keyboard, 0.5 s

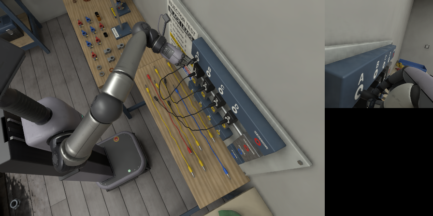R 55 589 435, 67 73 12, 43 -25 -87, 0, tips 11 32 104, 13 51 105, 5 38 53, -8 36 47. Base. Camera 1819, -8 92 38, 100 8 0

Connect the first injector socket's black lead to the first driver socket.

> d2 i9 j5 x1 index 0 0 -1
